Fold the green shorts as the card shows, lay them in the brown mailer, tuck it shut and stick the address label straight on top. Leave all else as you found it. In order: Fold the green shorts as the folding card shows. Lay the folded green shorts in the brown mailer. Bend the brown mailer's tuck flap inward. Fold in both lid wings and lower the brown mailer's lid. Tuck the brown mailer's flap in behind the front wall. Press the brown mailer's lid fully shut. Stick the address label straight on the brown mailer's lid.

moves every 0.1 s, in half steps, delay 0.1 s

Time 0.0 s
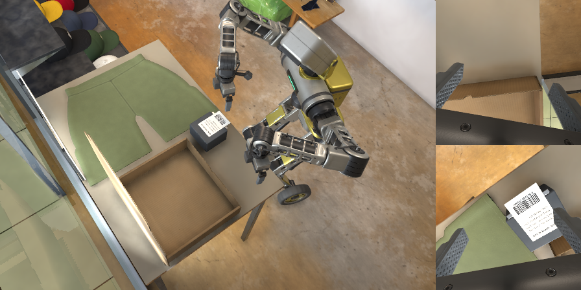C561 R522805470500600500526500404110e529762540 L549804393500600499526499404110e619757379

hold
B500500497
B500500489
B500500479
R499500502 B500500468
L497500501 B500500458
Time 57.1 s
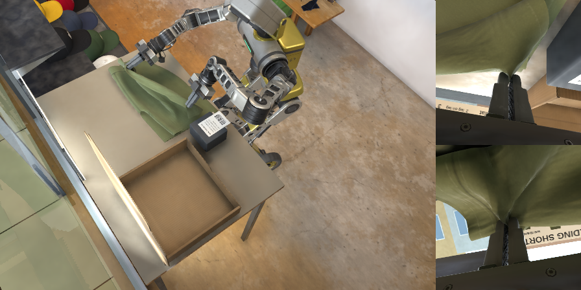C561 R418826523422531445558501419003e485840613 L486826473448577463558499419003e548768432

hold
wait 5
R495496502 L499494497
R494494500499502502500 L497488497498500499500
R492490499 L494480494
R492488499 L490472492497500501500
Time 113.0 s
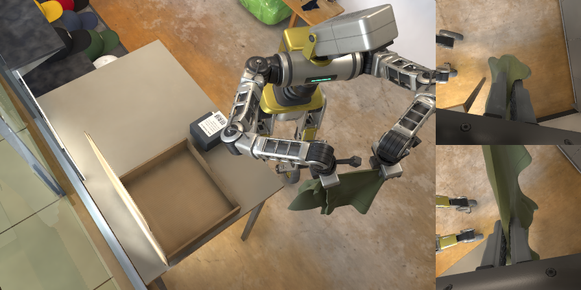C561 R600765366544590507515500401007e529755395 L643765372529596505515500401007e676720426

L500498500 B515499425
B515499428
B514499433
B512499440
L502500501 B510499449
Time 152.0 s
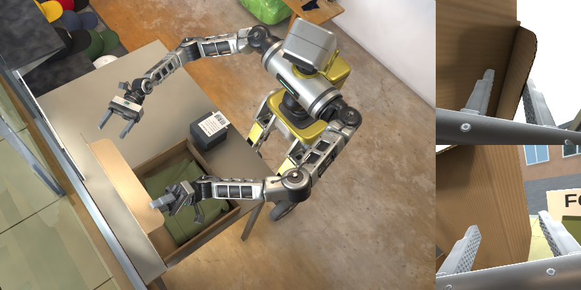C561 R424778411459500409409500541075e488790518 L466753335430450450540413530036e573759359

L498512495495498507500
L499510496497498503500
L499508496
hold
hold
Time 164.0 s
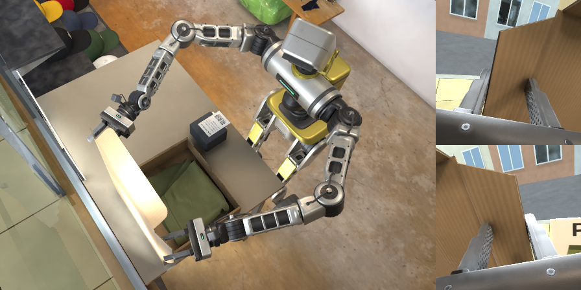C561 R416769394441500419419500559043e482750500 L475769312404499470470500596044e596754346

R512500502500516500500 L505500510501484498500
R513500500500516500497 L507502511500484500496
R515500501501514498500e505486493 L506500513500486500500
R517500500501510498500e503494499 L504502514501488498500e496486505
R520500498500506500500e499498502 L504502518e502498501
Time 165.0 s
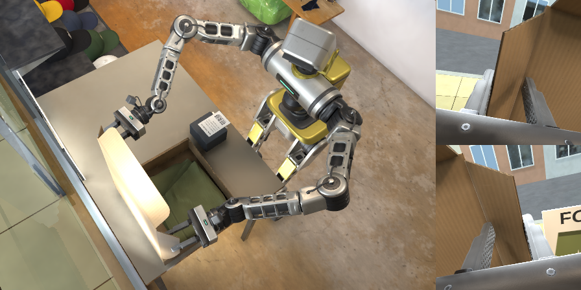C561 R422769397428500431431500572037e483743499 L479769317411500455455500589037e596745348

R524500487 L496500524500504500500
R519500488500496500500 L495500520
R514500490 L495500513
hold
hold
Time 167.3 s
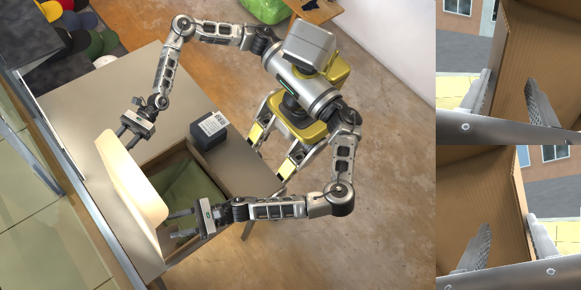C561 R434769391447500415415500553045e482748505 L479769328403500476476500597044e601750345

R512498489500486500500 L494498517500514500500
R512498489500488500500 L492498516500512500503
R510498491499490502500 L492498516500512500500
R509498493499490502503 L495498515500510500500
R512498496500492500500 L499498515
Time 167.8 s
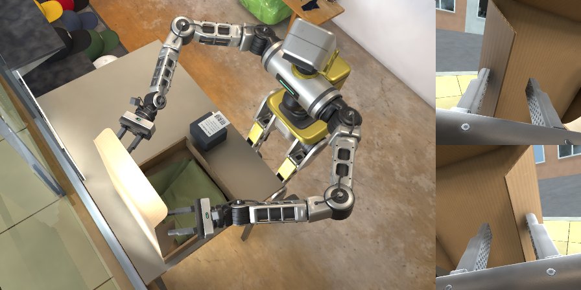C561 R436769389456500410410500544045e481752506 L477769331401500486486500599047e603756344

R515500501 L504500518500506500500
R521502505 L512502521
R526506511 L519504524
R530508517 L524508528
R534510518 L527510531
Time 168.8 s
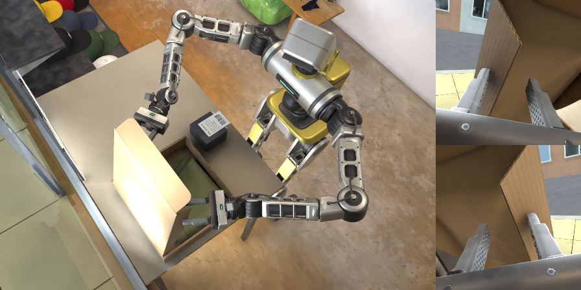C561 R448774397459500409409500541048e482752515 L489773340401500489489500599047e613754342

R536522519 L528526529e520506498
R532522518 L525526526e520508498
R529522514 L522524522e515508499
R522518510 L517522519e511506500
R517514506 L512518515e506502500
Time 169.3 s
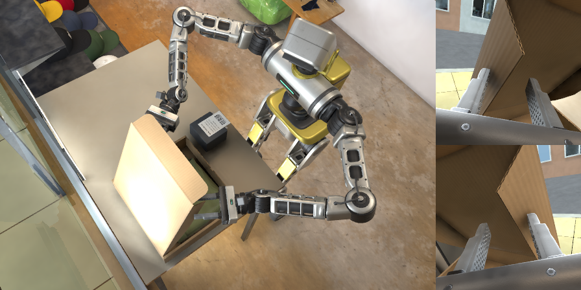C561 R456779403458499409409500542048e482753520 L497779346401499489489500599047e619755342

R510510501 L505512510e504504499
Le500504500
hold
hold
R506506500 L499508508
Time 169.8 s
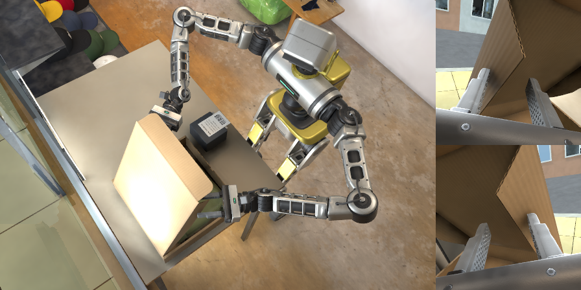C561 R458781404459499409409500541048e483754521 L499781348401500489489500599047e620756342

R509510503 L504514512
R514516507 L509520516
R518520510 L512524519
R519524513 L514526522
R521526514 L515530522
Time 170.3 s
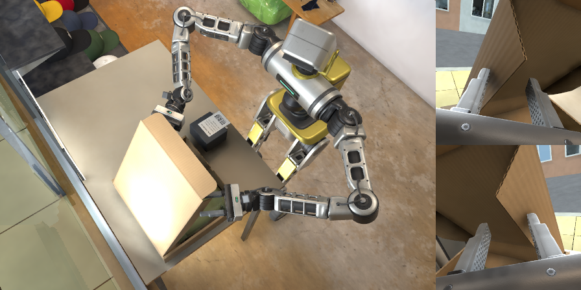C561 R461783406459499409409500541048e483756523 L501783350401499489489501599047e621757342

R519528513 L515530522
R519530513 L514530520
R519530511 L514530520
R519530511 L515532518
R518530510 L514532515e502510501
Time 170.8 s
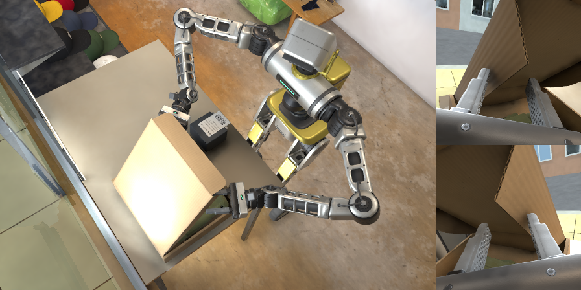C561 R466790410459500409409500541048e483760526 L506790354401500489489500599047e624760342

R516530510 L514532515e497510501
R514528507 L512530515e500508500
R513522507 L511526512
R509516503 L506520508
R506512502 L502514507
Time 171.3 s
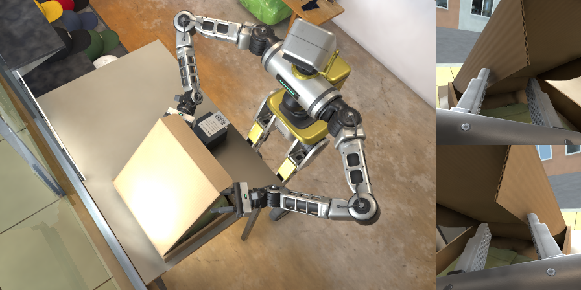C561 R470797413459500409409500541048e484763526 L510797357401500489489500599047e624763342

L501508504
L499506504
hold
hold
R496504499
R492506497
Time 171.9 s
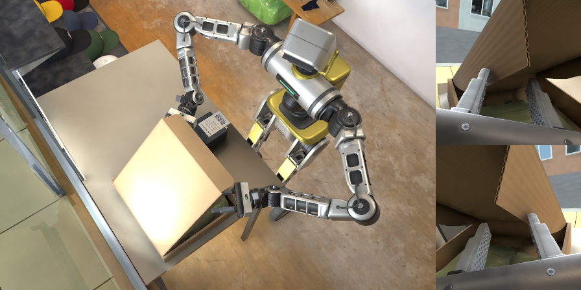C561 R471799414459500409409500541048e484764527 L511799358401500489489500599047e624764342

R486508497e498496493
R484508498
R482508498
R484508498
R488506498
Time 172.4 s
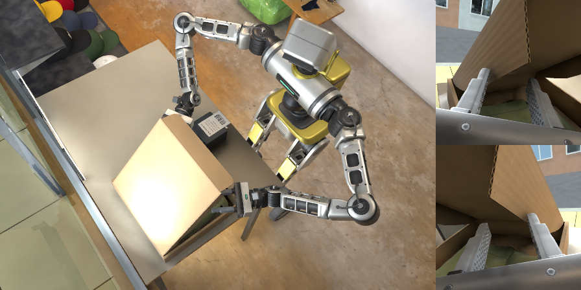C561 R467801414459500409409500541048e484764526 L511799358401500490490500599047e624764342

R492504499
hold
hold
hold
L500502500501500498497
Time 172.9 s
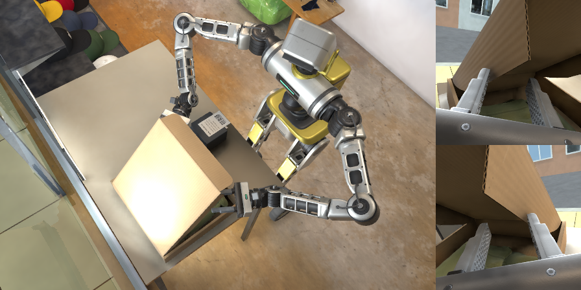C561 R466801414459500409409500541048e484765526 L511799358401500490490500599047e624764342

L498502499503498497500
L498500499504494495497
L499500497504492495500
L496500499505490493496
R501502498 L496500499506488489500
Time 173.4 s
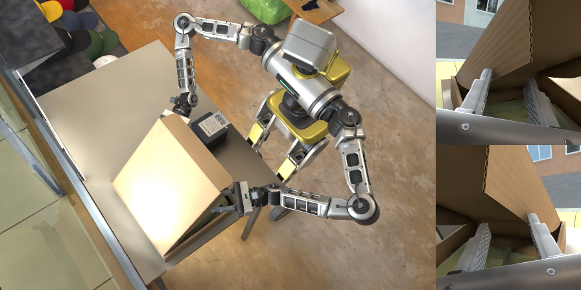C561 R465801414459500409409500541048e484765526 L511799357401503485485498599042e624763342

L496500499507486487497
R501502498 L497500497506486489500
L499500497506486489496
L499500497508486488500
L498500499508486488497
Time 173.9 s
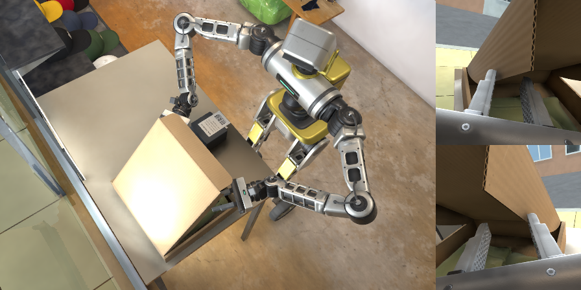C561 R465801414459500409409500541048e484765526 L510799356405514473472495596032e620759342

L498500499506486489500
L498500499506486489496
L499500497506486489500
L499500497506486489497
L499500497508486490500
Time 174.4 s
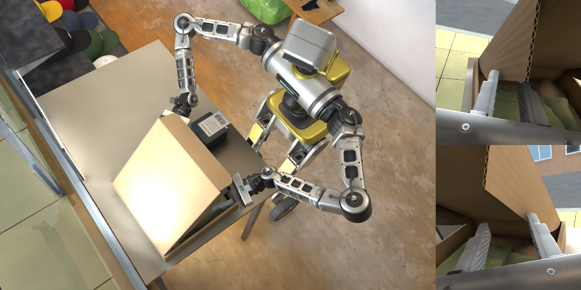C561 R465801413459500409409500541048e484765526 L510799356411526461458493591025e615754342

L499500497508486490496
L501500498507486487500
L501498498507484487497
L499498497506486489500
L501498498505488493496
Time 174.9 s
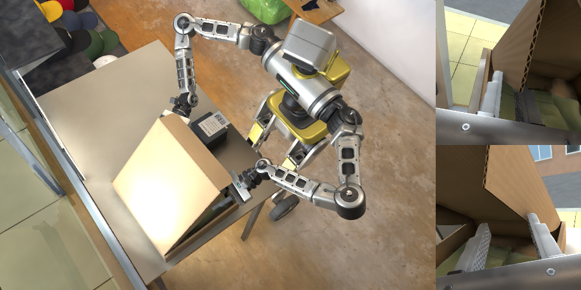C561 R465801413459500409409500541048e484765526 L511799355421538451445493583016e609750343

L501500498505490493500
L501500498504492495497
L501498498
L501498498503498499497
L501498498
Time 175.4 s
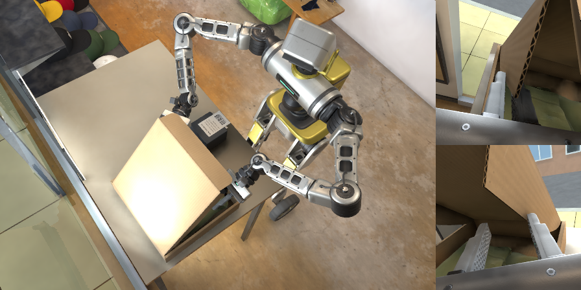C561 R465802413459500409409500541048e484765526 L511799354428544447438493578009e605748344

L500500500500500500503
L500500500
L500500500500502500497
Le499494502
hold
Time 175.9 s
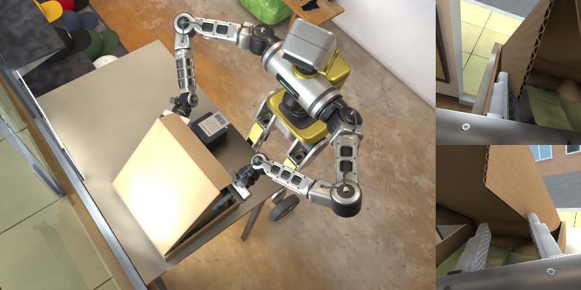C561 R465802413459500409409500541048e484765526 L512799353428544446438493578004e606748344

L497500503501502503500
hold
hold
L497500503503504503506
hold
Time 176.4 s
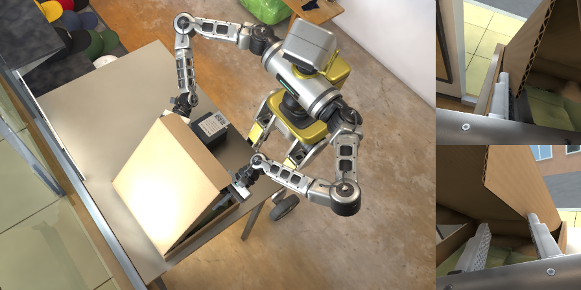C561 R466802414459500409409500541048e484765526 L512799353430544445436495577002e605747344

hold
hold
L499500504502504501506
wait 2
L499502504501502503500
R500502500 L501506504501502504500
R502502501 L502510505
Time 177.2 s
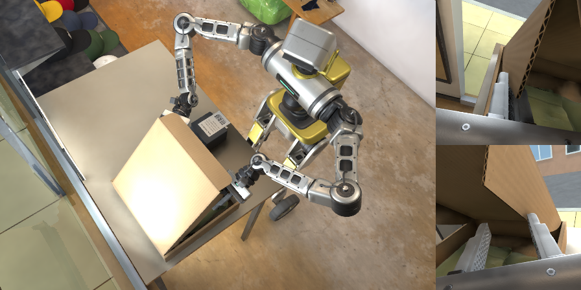C561 R465802414459500409409500541048e484765526 L512799353429544445437494577003e605747344

R502502501503500499500 L504512506501504504500
R504500501 L506516508498504506500
R503500503 L507520509498502506500
R501502503502500501500 L506522508498502506500
R503504503503500499500 L506522508498504506500
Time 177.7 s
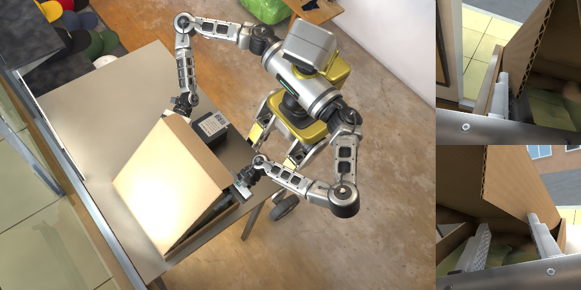C561 R466802414459501409409500541048e484765526 L513801354427540444437494577003e604750344

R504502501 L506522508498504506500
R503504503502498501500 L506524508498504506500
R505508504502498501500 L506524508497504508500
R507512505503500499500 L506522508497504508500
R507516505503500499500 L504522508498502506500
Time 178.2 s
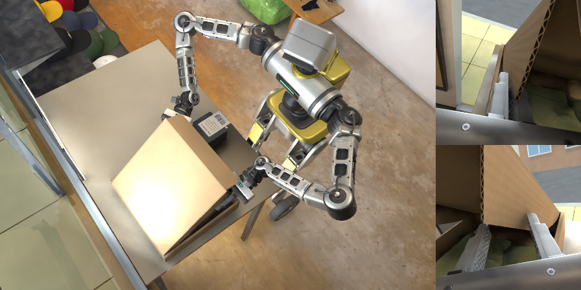C561 R467804416459504409409500541048e484765527 L515806355425533443438494578003e604755344

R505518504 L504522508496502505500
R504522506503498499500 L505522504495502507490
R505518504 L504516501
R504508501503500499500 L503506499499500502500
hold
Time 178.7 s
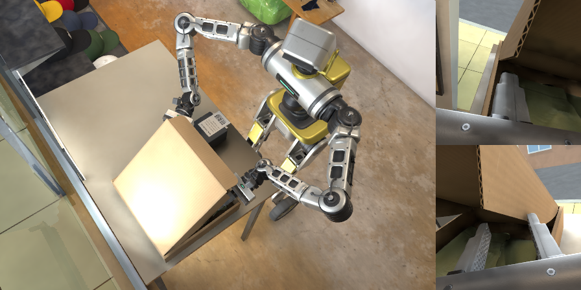C561 R468808417459506409409500541048e484766528 L516812357423528443439493579000e602761344

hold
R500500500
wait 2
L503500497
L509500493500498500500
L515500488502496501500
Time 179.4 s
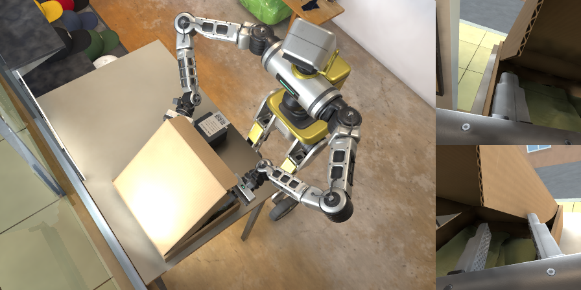C561 R468809417459506409409500541048e484766528 L517812356423528443439493579000e603761344

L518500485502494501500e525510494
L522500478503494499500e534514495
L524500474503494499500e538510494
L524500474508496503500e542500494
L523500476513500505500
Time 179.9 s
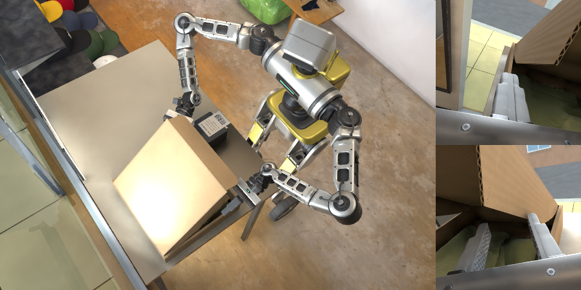C561 R468808417459506409409500541048e484766528 L522812351426529440435491576000e610763342

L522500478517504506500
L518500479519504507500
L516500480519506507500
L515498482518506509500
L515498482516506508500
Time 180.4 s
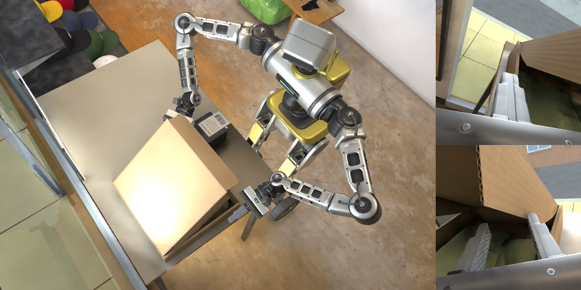C561 R468808417459506409409500541048e484766528 L527812345422534448439475575000e625761342

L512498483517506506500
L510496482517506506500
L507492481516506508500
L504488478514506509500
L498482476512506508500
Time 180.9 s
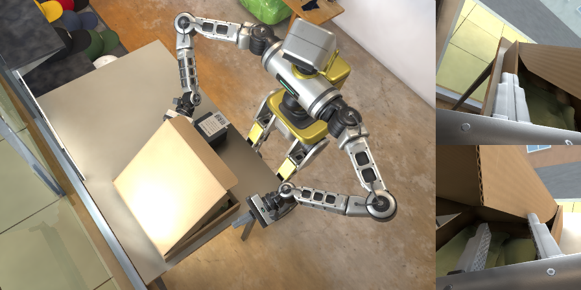C561 R468809417459506409409500541048e484766528 L530810340417536458445460573000e637761343

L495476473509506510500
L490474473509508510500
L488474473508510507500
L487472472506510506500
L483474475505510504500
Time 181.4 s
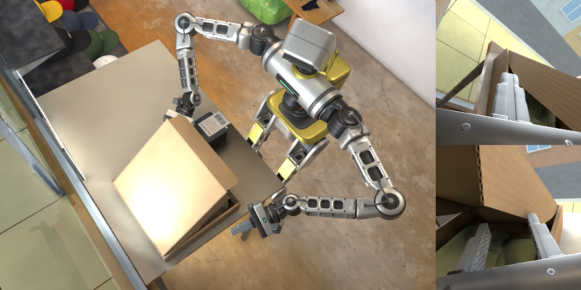C561 R468809417459506409409500541048e484766528 L528804333411533468454449573000e643760345

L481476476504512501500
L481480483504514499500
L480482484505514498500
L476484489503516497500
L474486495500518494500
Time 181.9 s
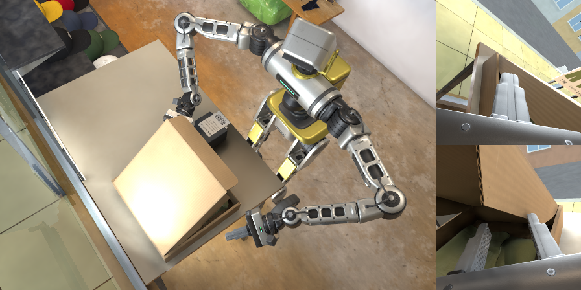C561 R468808417459506409409500541048e484766528 L522798328408534480464446576000e641756345

L470488500500520489500
L467488503498520487500
L464490506497520484500
L463490510496520482500e433440508
L459492513493520478500e435452511
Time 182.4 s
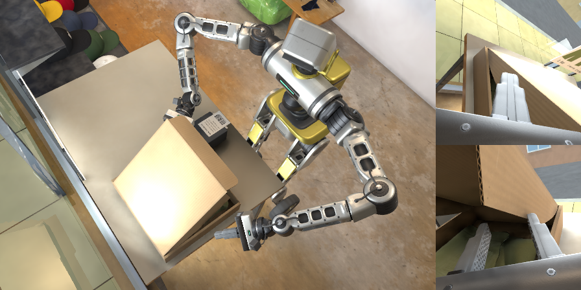C561 R468808417459506409409500541048e484766528 L513795329410544497473451583000e628742344

L461496514492520474500e432462512
L461498514492518474500e431464516
L462498516490516473500e429468520
L462502516490516473500e429474522
L464504517491514471500e428482523
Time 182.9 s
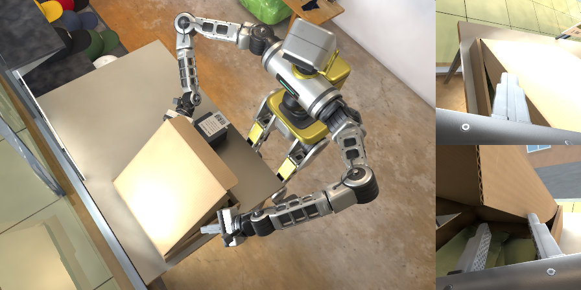C561 R468809417459506409409500541048e484766528 L503794333424565507478464591000e610731348

L463508521491512471500e427490525
L462510523491512471500e427498527
L461512527491510471500e426504529
L460516528491508471500e426516529
L460518528490506473500e427522532
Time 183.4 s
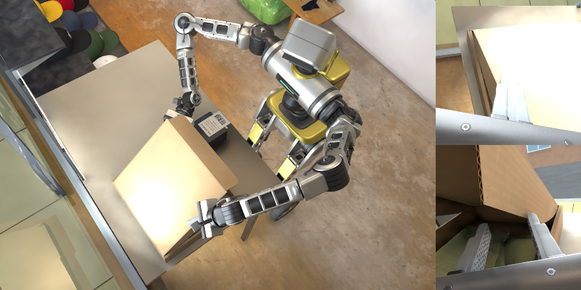C561 R468808417459506409409500541048e484766528 L493796339445583508480478595000e590729356

L461518527492504476500e429526534
L466516524493502478500e437530533
L470516519495500483500e448534528
L474514514496500492500e464528519
L479514512e479520512
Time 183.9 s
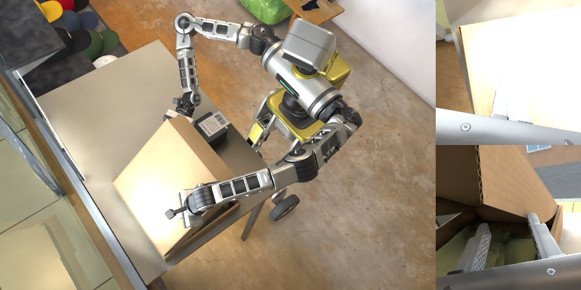C561 R468809417459506409409500541048e484766528 L483801346463593503479488597000e572737364

L481512510497502501500e485518507
L480512508497502501500e484518509
L483512507e487518508
L485512505497500501500e488518504
L490510503e491514501
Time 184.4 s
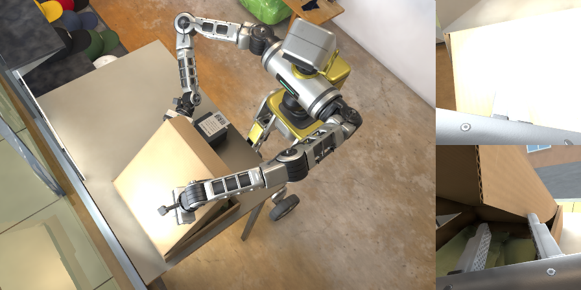C561 R468809417459506409409500541048e484766528 L478804348463593502480490597000e567742367

L493508502e496512501
L496506501e498510499
Le499508497
L500502500
hold
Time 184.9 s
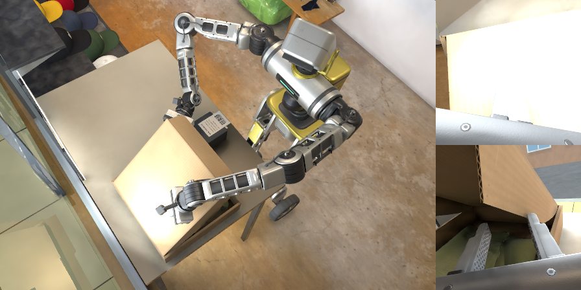C561 R468808417459506409409500541048e484766528 L477806349463593501480491598000e566745367

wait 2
L500502500
L502504501
L504506501
L504504501e505506491
L503504503
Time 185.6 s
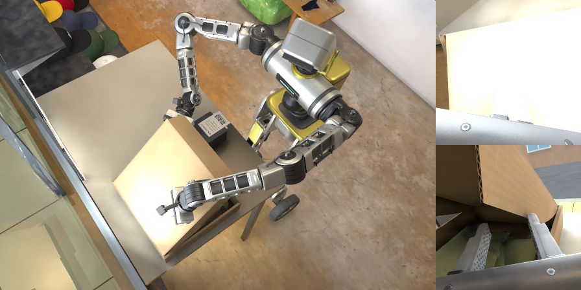C561 R468808417459506409409500541048e484766528 L477807349463593501480491598000e567745367

L505508504
L505508504
L505510504
R501502498 L507510505
R501502498 L509514505
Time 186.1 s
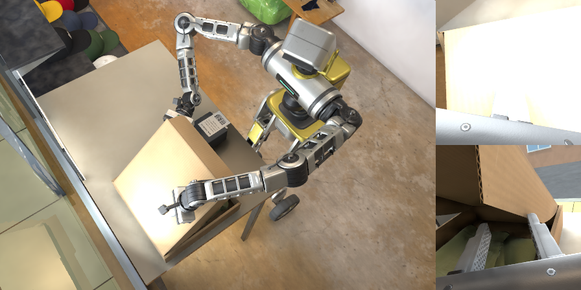C561 R468809418459507409409500541048e484766528 L478808350462592501480491598000e568745365

R500504500 L508514503
R499508502 L507512505
R499510502 L507512505501500498500
R502510501 L505512504
R502510501 L504512506
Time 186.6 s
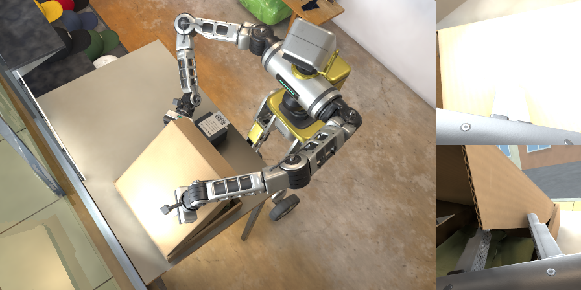C561 R468810418459506409409500541048e484767528 L480811351462593501480491597000e570745364

R500510500 L504512508
R500508500 L504510506
R499506502 L503510503
R499504502
R499504502 L504506501
